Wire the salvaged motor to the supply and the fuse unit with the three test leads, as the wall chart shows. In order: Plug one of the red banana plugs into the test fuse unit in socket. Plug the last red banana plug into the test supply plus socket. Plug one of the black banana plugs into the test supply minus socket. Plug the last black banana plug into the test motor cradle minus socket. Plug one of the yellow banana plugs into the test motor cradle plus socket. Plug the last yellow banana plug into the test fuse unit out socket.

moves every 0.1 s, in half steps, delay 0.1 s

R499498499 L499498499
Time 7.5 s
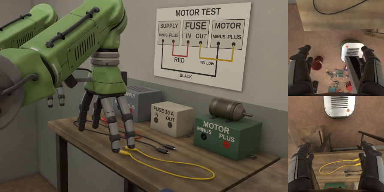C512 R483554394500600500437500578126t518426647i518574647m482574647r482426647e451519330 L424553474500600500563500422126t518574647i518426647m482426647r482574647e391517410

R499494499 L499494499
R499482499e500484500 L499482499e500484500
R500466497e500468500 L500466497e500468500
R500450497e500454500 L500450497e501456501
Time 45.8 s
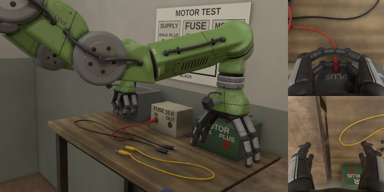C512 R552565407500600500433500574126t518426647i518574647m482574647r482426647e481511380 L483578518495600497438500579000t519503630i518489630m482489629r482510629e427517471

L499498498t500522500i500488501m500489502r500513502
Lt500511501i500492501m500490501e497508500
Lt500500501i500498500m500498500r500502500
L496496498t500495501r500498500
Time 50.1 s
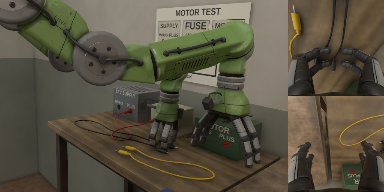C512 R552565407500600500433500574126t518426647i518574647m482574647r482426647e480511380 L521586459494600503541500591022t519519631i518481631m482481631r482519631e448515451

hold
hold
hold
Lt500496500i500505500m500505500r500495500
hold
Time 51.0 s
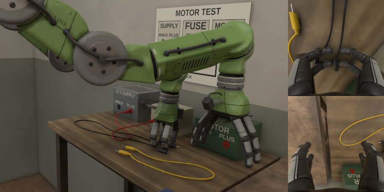C512 R552565407500600500433500574126t518426647i518574647m482574647r482426647e480511380 L521586459494600503541500591012t519515631i518486631m482486630r482513630e448515451

L496502501t500496500i500505500m500499500r500501500
Lt500496500i500505500
Lt500496500i500505500
Lt500496500i500505500
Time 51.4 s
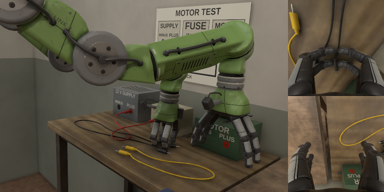C512 R552565407500600500433500574126t518426647i518574647m482574647r482426647e481511380 L521586459494600503541500591001t519510631i518493631m482486630r482513630e448515452

Lt500496500i500505500
Lt500496500i500505500
Lt500498498i500505497m500505498r500495498
Lt500490492i500516488m500516491r500484491
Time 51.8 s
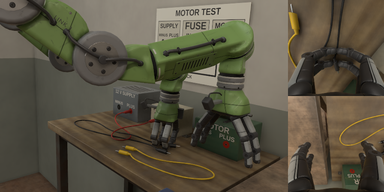C512 R552565407500600500433500574126t518426647i518574647m482574647r482426647e480511380 L521586459494600503541500591000t519508632i518495632m482486631r482513631e448515452

Lt500483486i500525478m500525483r500475482
Lt500481485i500527476m500526481r500474481
hold
Lt500483487i500525478
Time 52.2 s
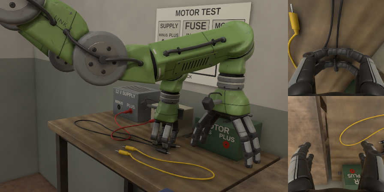C512 R553565407500600500433500574126t518426647i518574647m482574647r482426647e480511380 L521586459494600503541500591000t519506629i518498629m482488629r482510629e448515452

hold
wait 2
Lt499483487
hold
hold
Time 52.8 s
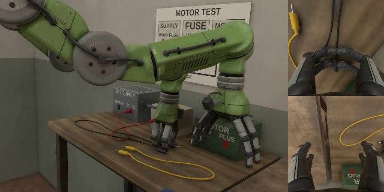C512 R552565407500600500433500574126t518426647i518574647m482574647r482426647e480511380 L521586459494600503541500591000t519506629i518498630m482488629r482509629e448515452

Li500512494
Li500513490
hold
Li500513491
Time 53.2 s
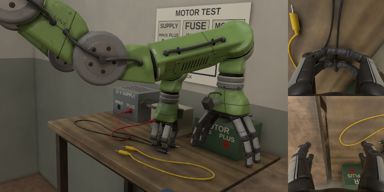C512 R552565407500600500433500574126t518426647i518574647m482574647r482426647e480511380 L520586459494600503541500591000t518506630i518496630m482488629r482509629e448515452

Li500513491
Li500513491
Li500513491
Li500513491
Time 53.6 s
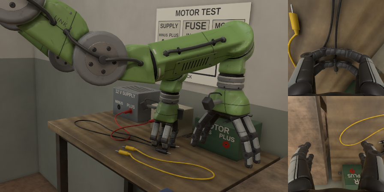C512 R552565407500600500433500574126t518426647i518574647m482574647r482426647e480511380 L521586459494600503541500591000t518504629i518494629m482488629r482509629e448515452

hold
hold
hold
hold
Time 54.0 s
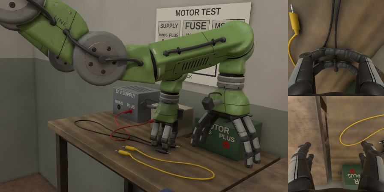C512 R552565407500600500433500574126t518426647i518574647m482574647r482426647e480511380 L521586459494600503541500591000t518503628i518493628m482488629r482509629e448515452

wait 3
L496490501500496500500
L494478502500494500500
L492454506500494500500
L486434511500492500500
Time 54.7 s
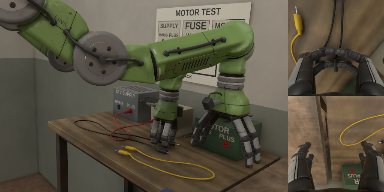C512 R553565407500600500433500574126t518426647i518574647m482574647r482426647e480511380 L520583459494600503538500592000t518503628i518493628m482488629r482509629e447515452

L470424530500484500500
L449428549500476500500
L432450568498468501500
L422478578498462501500
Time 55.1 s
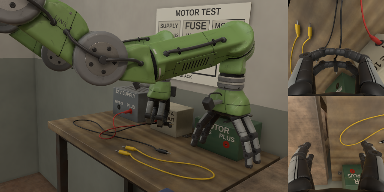C512 R553565407500600500433500574126t518426647i518574647m482574647r482426647e480511380 L513569466495600502526500597000t518502628i518493628m482488629r482509629e442515453

L419494584500460503500
L419498584501458502500
L420500583501458502500
L419502581501458502500
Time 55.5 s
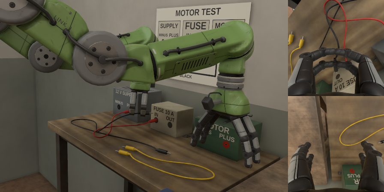C512 R552565407500600500433500574126t518426647i518574647m482574647r482426647e481511380 L497567483495600500497500600000t518502628i518493628m482489629r482509629e430517458

L422500581500458500500
L422500581500456500500
L422500581501458502500
L422500581501460502500
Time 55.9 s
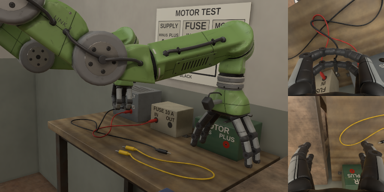C512 R552565407500600500433500574126t518426647i518574647m482574647r482426647e481511380 L480567500495600497466501594000t518502628i518493628m482489629r482509629e420518460

L423500583501462502500
L427502585501464502500
L442518581501468502500
L461532573503474500500
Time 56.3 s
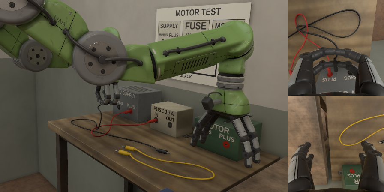C512 R552565407500600500433500574126t518426647i518574647m482574647r482426647e481511380 L465568517496600496443501582000t518502628i518493628m482489629r482509629e416518464

L487540551503482500500
L507540531503490500500
L511528514
L508514504
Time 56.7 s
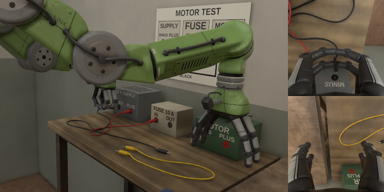C512 R552565407500600500433500574126t518426647i518574647m482574647r482426647e481511380 L463576527496600495433501574000t518502628i518493628m482489629r482509629e417519470

hold
hold
hold
hold
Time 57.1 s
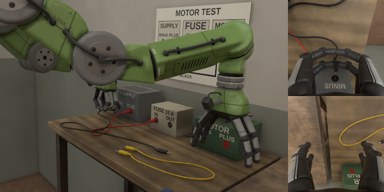C512 R552565407500600500433500574126t518426647i518574647m482574647r482426647e480511380 L464577527496600496433500575000t518502628i518493628m482489629r482509629e418519470

hold
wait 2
L500498497
hold
hold
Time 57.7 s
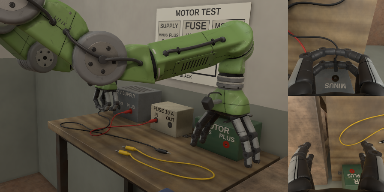C512 R552565407500600500433500574126t518426647i518574647m482574647r482426647e480511380 L464577527496600497433500575000t518502628i518493628m482489629r482509629e418519470

hold
L502498506498510501500
L506498511497520503500
L508498514497516503500
L509498511
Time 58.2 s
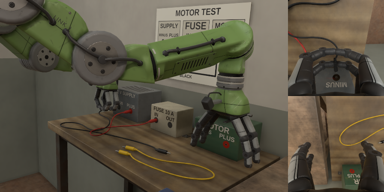C512 R552565407500600500433500574126t518426647i518574647m482574647r482426647e480511380 L465577528495600496439500579000t518502628i518493628m482489629r482509629e419519472

L509498508
L508498507
L505498503
L504498505
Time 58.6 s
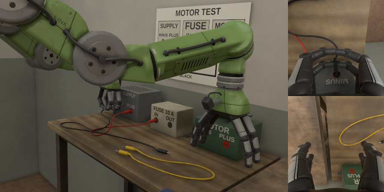C512 R552565407500600500433500574126t518426647i518574647m482574647r482426647e480511380 L467577531494600495441500581000t518502628i518493628m482489629r482509629e422518474

L503498503
hold
hold
L504498502502498499500
L507498505
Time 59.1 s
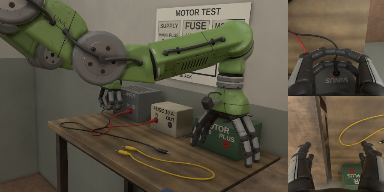C512 R552565407500600500433500574126t518426647i518574647m482574647r482426647e480511380 L467577531494600495441500581000t518502628i518493628m482489629r482509629e422517475

L511498507503496497500
L512498508503496497500
L512498508
L514496511500498497500
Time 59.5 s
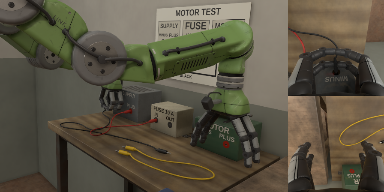C512 R552565407500600500433500574126t518426647i518574647m482574647r482426647e481511380 L469578532495600496439500579000t518502628i518493628m482488629r482509629e423517475

L516494513
L517494515
hold
hold
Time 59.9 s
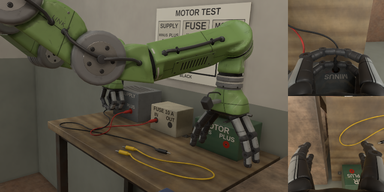C512 R552565407500600500433500574126t518426647i518574647m482574647r482426647e481511380 L470578533495600496438500579000t518502628i518493628m482489629r482509629e424517477

hold
hold
L507496505
L504496502
L502496499
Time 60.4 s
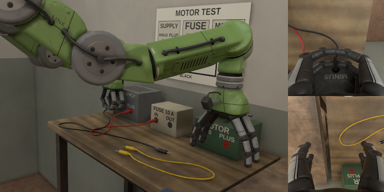C512 R552565407500600500433500574126t518426647i518574647m482574647r482426647e481511380 L470578533496600496438500579000t518502628i518493628m482489629r482509629e424517477

L500496497
hold
hold
hold
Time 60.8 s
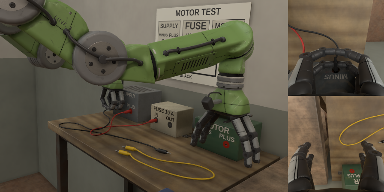C512 R552565407500600500433500574126t518426647i518574647m482574647r482426647e481511380 L470577533496600496438500579000t518502628i518493628m482489629r482509629e423517476

hold
hold
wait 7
R494498502500504500500t500505500i500495500m500495500r500505500 Lt500494494i500506496m500514492r500486492
R491500508500508500500t500511500i500489500m500489500r500511500 L497498497t500501500i500499500m500501500r500499500
